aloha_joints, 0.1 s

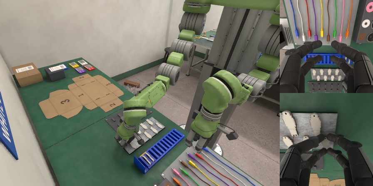R joints -17 47 4 45 121 125 148, 644 -94 35, 1 -27 -96, 100 4 0, 3, tips 18 -10 146, 18 8 147, -18 8 147, -18 -6 147. L joints -3 -12 89 41 105 165 -72, 505 173 162, 0 0 -100, 100 0 0, 18, tips 18 17 147, 18 -17 146, -18 -17 146, -18 17 146. Torso joints 663. Base. Camera 897 277 636, -55 -60 -59, -75 66 2
[-0.058, -0.209, 1.553, 0.721, 1.840, 2.871, -1.248, 0.14, 0.018, 0.017, 0.147, 0.018, -0.017, 0.146, -0.018, -0.017, 0.146, -0.018, 0.017, 0.146, -0.296, 0.828, 0.068, 0.794, 2.109, 2.181, 2.589, 0.02, 0.018, -0.010, 0.146, 0.018, 0.008, 0.147, -0.018, 0.008, 0.147, -0.018, -0.006, 0.147, 0.663, 0.000, 0.000, 0.000]

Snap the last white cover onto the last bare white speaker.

[-0.058, -0.210, 1.556, 0.720, 1.840, 2.872, -1.249, 0.15, 0.018, 0.017, 0.147, 0.018, -0.017, 0.147, -0.018, -0.017, 0.147, -0.018, 0.017, 0.147, -0.277, 0.805, 0.077, 0.813, 2.104, 2.184, 2.568, 0.00, 0.018, -0.007, 0.147, 0.018, 0.005, 0.147, -0.018, 0.004, 0.147, -0.018, -0.004, 0.147, 0.663, 0.000, 0.000, 0.000]
